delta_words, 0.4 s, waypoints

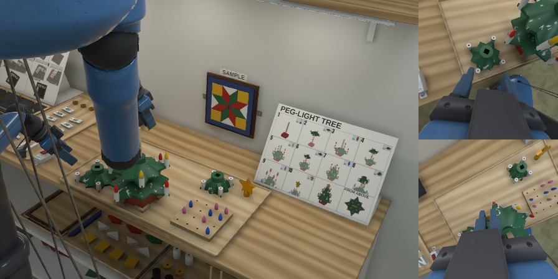R -169 738 1311, 31 91 27, 66 -1 -75, 12. L -435 848 1264, 52 81 28, 47 0 -88, 62. Base. Camera 989, 2 52 85, 100 -4 0

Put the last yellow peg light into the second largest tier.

R left 44 down 46 away 2 cw 3 close 12 L right 0 B500500500
